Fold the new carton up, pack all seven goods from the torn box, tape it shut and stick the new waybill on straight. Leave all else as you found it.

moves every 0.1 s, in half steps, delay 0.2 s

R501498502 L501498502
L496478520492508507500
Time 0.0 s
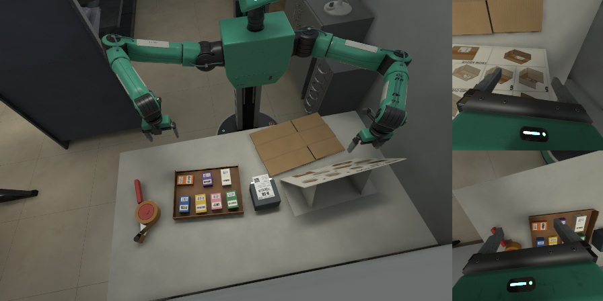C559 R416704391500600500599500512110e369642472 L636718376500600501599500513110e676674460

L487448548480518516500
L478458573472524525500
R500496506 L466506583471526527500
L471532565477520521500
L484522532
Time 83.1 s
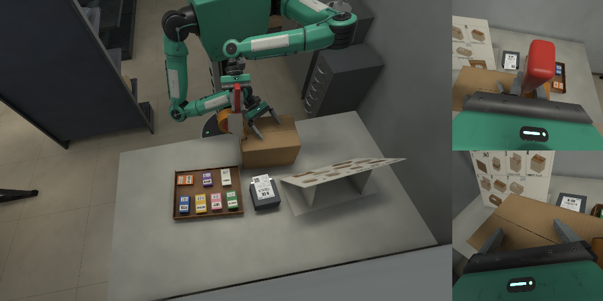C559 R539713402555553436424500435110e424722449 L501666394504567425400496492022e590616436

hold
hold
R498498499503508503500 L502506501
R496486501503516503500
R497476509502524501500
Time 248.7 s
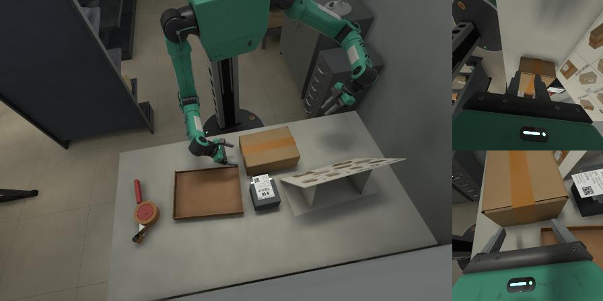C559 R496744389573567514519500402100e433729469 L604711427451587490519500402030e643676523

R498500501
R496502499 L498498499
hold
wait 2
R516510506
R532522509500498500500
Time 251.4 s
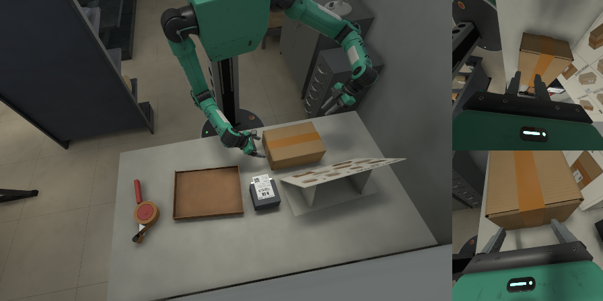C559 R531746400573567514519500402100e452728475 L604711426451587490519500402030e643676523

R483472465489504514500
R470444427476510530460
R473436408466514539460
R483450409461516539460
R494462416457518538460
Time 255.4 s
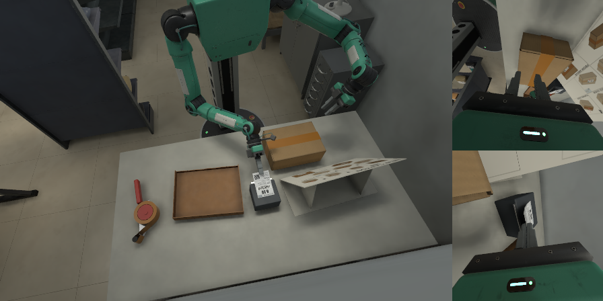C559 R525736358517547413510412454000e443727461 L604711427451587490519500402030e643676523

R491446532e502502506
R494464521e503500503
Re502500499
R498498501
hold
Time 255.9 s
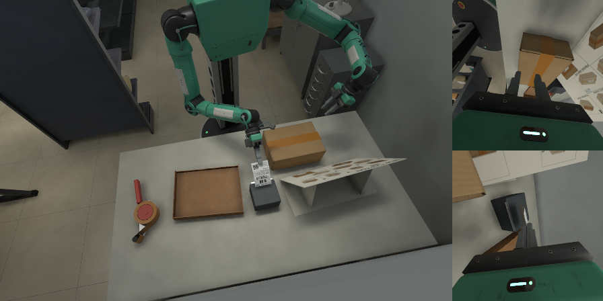C559 R524724365517547414510412454000e442727463 L604711427451587490519500402030e643676523

hold
hold
hold
R499498502
hold
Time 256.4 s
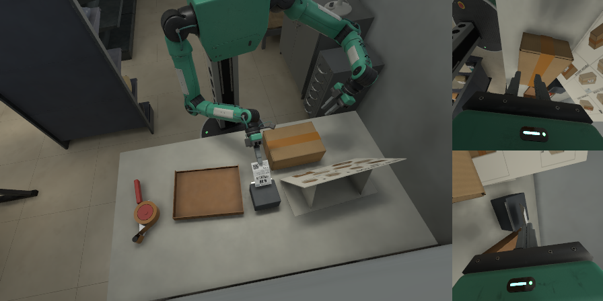C559 R524724365517547414510412454000e442727463 L604711426451587490519500402030e643676523

hold
hold
R516462525499476498500 L497498488500502500500
R533426549499450496500e446490464 L497498476
R539416561497440497500e430484446 L496496480
R540430563497438497500e431476437
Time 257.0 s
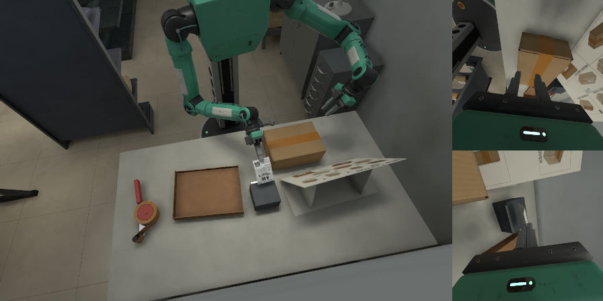C559 R525721366523547415512412454000e440727462 L605711426451587491519500402030e642676522

R541442567499436498500e434470432
R541450569499436498500e435464429
R539464570497436497500e437458427
R537476570499436496500e441452426
R536490571499436496500e446444424
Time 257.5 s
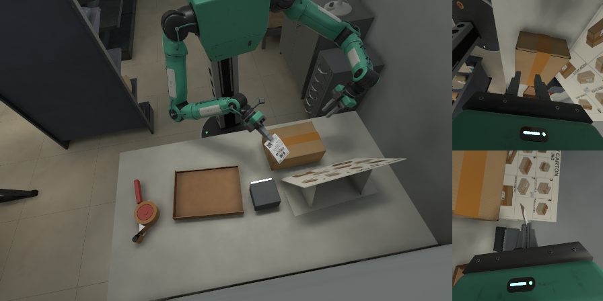C559 R537703384568545442533411470000e423721447 L604711423451586491518500402030e642677519

R536500571499436496500e455438424 L498498501
R534514571499434496500e463436425
R530524573499436498500e477436428
R527536569499438498500e493442433
R524540562499444496500e507454446
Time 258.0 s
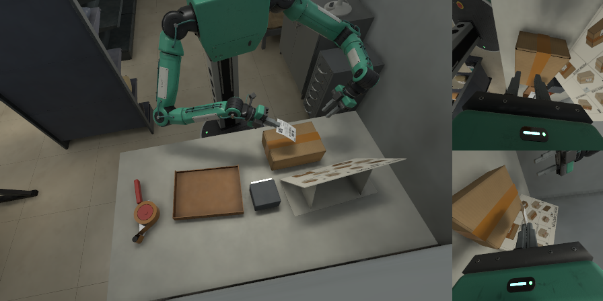C559 R547703403590542488541409493000e411708429 L604711423451587491519500402030e642677519

R513526538499464496500
R503508516
hold
hold
hold
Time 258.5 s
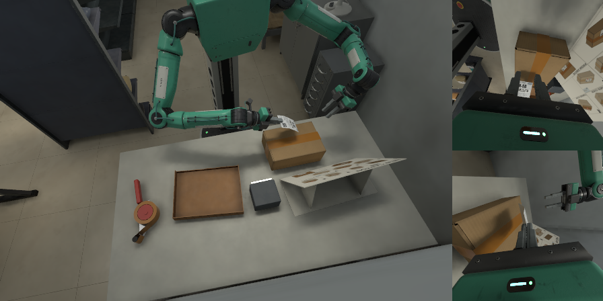C559 R552710413590540517540408507000e411699419 L604711423451587491518500402030e642677519

hold
R499500502
R499500502
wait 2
R518510505501500502500
R540520509
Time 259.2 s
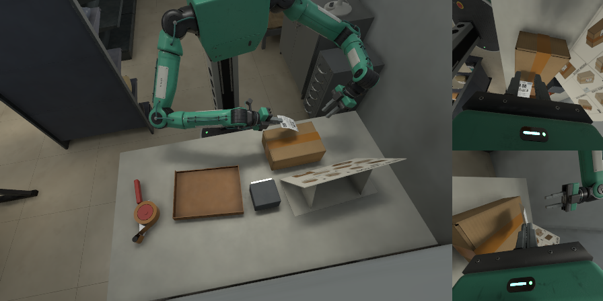C559 R552710413590540517540409507000e411699419 L604711423451587491518500402030e642677519

R551526510499500502500
R547526509499500502500
R531528507499500502500
R516532506499500504500
R499536502498500507500
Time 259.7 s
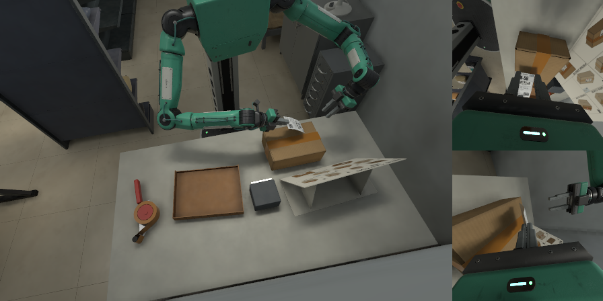C559 R561715414589542517541409507000e420702419 L605711423451587491519500402030e642677519

R487536500498500509500
R480536497497500511500
R480534497498500513500
R483532499497500511500
R485532498497500511500
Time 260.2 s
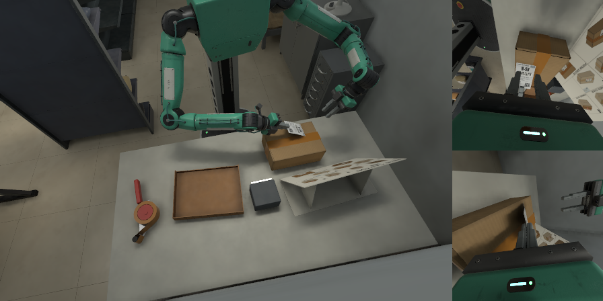C559 R561725415586548517547412509000e422703420 L604711423451587491518500402030e642677519

R487530500499500511500
R489522499498500509500
R492512500
R494504500
hold
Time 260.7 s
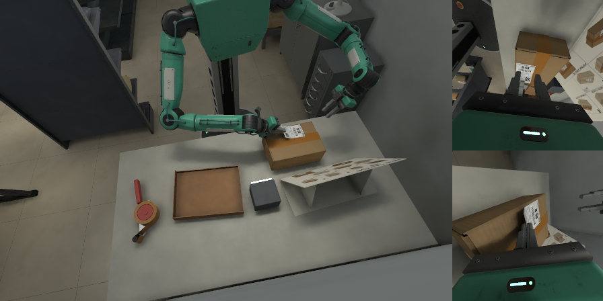C559 R559732414581556516555417510000e422703420 L604711423451587491519500402030e642677519

hold
hold
R498496501
R499494502500500500512
R501492502
hold
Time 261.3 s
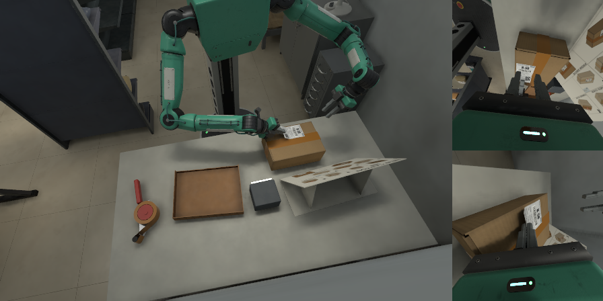C559 R558734414581557516556418511000e422703420 L604711423451587491518500402030e642677519

hold
R496498501 L492500500
R485490498 L458514494
R472482498e476486490 L423528487
R463480494 L406534484
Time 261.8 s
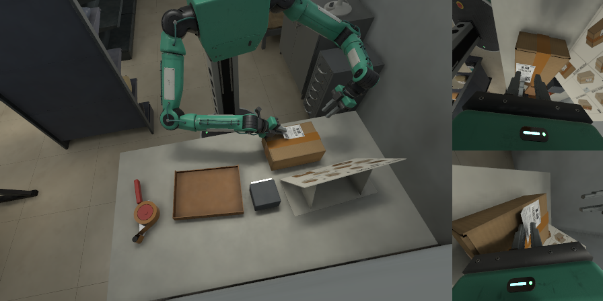C559 R559733414581557516556418511012e422703420 L604711423451587491519500402030e642677519

R458484494 L404534485
R452496493 L404536485
R448506494500500500500 L408536485
R452514491 L416534485
R460518493 L423532487
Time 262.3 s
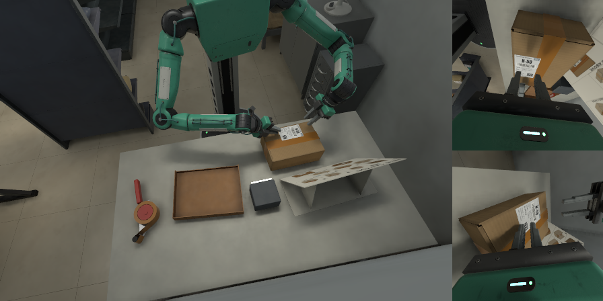C559 R550730412581557516556418511012e413700419 L582720419451587491518500402030e635686512

R476524497 L430532489
R490528501 L436530490
R499518502 L450532494
L467534495
R501512502 L483536499
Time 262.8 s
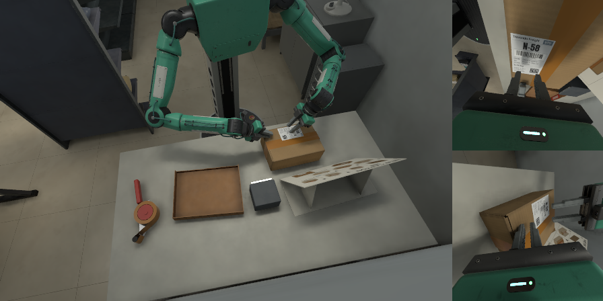C559 R541735411581557516556418511011e406699422 L563729415451587491518500402030e626695504

L496532499
L498520501
L500512500
hold
hold
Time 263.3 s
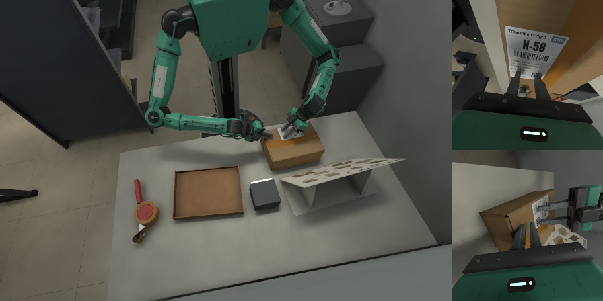C559 R541735411581556516555417511010e406700422 L558736414451586491518500402030e623698503

R501514502 L504510501
L509510502
L522508504
R501514502 L540508507
L553510509
L558510512
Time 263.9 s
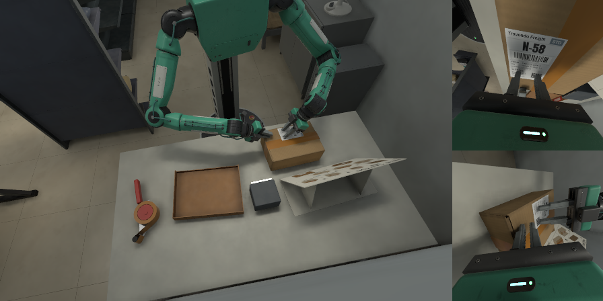C559 R541735411582556516555417511010e406700422 L559736414450586491518500402030e623698504

L558510514
L558510512
L555510511
L560510512
L551510512
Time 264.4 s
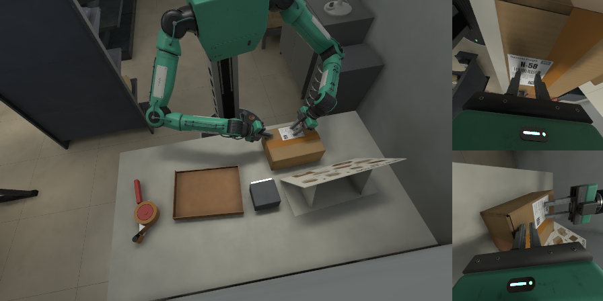C559 R542735411582555516554417511009e406700422 L570736416449585490519500402030e628695509

L547510511
L531510507
L520510504
L511510503
hold
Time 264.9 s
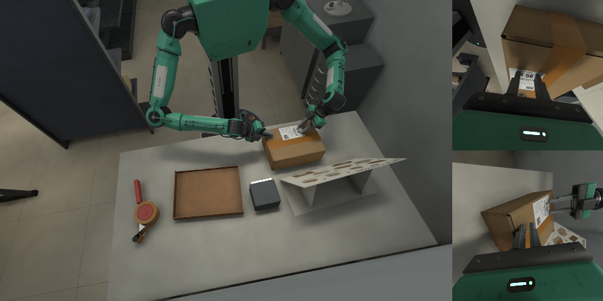C559 R542735411582555516554417511010e406700422 L580736418449585490519500402030e631692513

hold
hold
R494490500 L509482503
R494464500500500506540 L514454504501500496540
R486440502499500504540 L529428506499500496540
R476428505498500501540 L546420516499502498540
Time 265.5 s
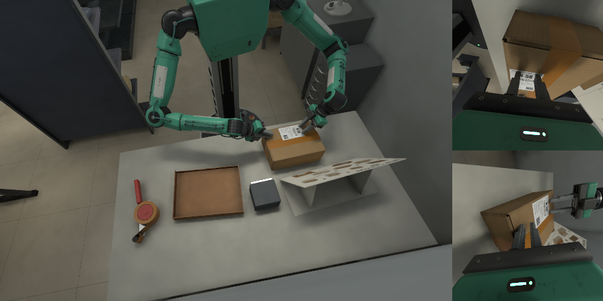C559 R542734411581556516555417510012e406700422 L581734418450586491519501402030e632691513

R458424506500500500540e462462484 L566418520500502500540
R445420506500500500540 L575422520500500500540
R438420504500500500534 L580424518
R441426505 L574428518
R461452503 L548452513
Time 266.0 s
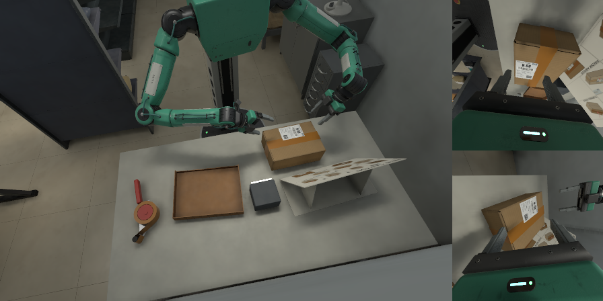C559 R532715411580557515556418511106e398692418 L597714422451587491519500402070e639681517

R487484504 L514482506
L501498502
R500500500
hold
hold
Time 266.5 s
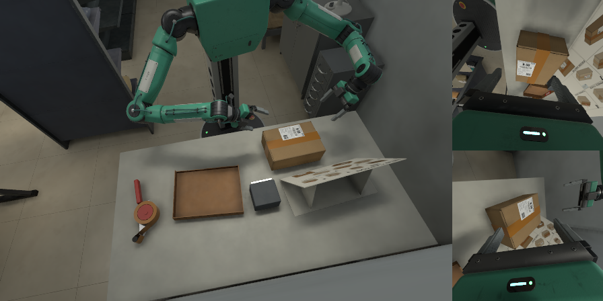C559 R526707411580557515556418510110e390686418 L605706424451587491519500402110e643675520

hold
hold
hold
hold
hold
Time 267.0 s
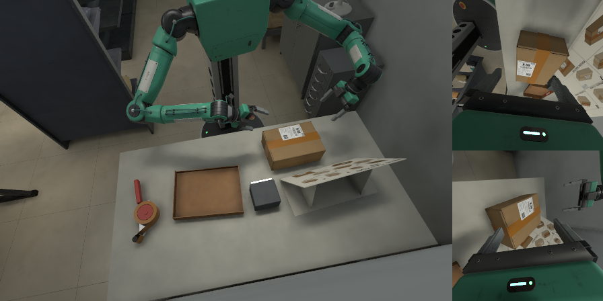C559 R526707412581557515556418510110e390686418 L605706424451587491519500402110e643675520

hold
L499498502
hold
hold
hold
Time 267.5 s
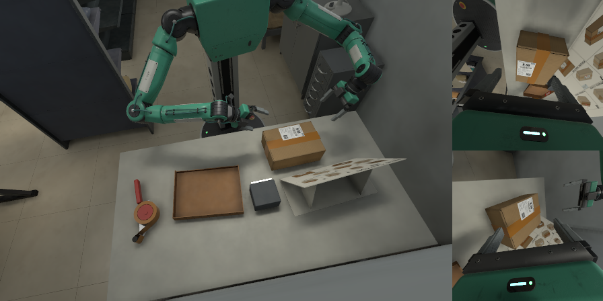C559 R526707412581557515556418510110e390686418 L605706424451587491519500402110e643675520

done
